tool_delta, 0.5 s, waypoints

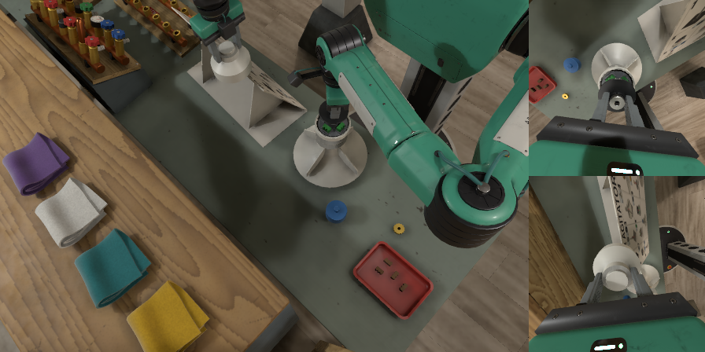R -169 713 634, 1 100 0, 78 -1 63, 51. L 81 798 509, 1 100 0, 1 0 100, 29. Camera 1076, -10 92 39, 99 11 0

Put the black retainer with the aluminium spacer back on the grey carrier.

R500500500500500500490 L499500523500500500490
